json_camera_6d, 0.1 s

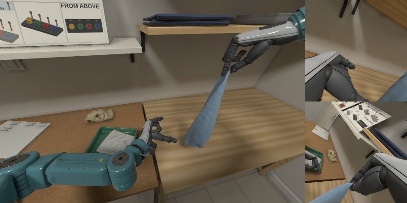R 227 -93 314, -21 67 71, -80 -54 27, 0, tips 10 43 124, 17 49 125, 6 45 63. L 59 111 426, 86 7 51, 36 62 -70, 70, tips 15 12 123, 16 -102 125, 6 -44 74. Base. Head -12 38. Camera 552, 0 -79 -62
{"right": {"position": [0.227, -0.093, 0.314], "rotation": [-0.565, 0.509, -0.650, -0.797, -0.541, 0.269], "gripper": 0.000, "thumb": [0.010, 0.043, 0.124], "index": [0.017, 0.049, 0.125], "middle": [0.006, 0.045, 0.063]}, "left": {"position": [0.059, 0.111, 0.426], "rotation": [0.366, -0.783, -0.503, 0.365, 0.618, -0.696], "gripper": 0.070, "thumb": [0.015, 0.012, 0.123], "index": [0.016, -0.102, 0.125], "middle": [0.006, -0.044, 0.074]}, "base": [0.000, 0.000, 0.000], "head": [-0.209, 0.664]}

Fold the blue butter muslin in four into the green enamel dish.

{"right": {"position": [0.228, -0.091, 0.311], "rotation": [-0.460, 0.547, -0.699, -0.857, -0.478, 0.190], "gripper": 0.000, "thumb": [0.019, 0.072, 0.110], "index": [0.023, 0.021, 0.110], "middle": [0.006, 0.045, 0.063]}, "left": {"position": [0.059, 0.111, 0.427], "rotation": [0.366, -0.783, -0.503, 0.365, 0.618, -0.696], "gripper": 0.071, "thumb": [0.015, 0.012, 0.123], "index": [0.016, -0.106, 0.123], "middle": [0.006, -0.044, 0.074]}, "base": [0.000, 0.000, 0.000], "head": [-0.212, 0.664]}
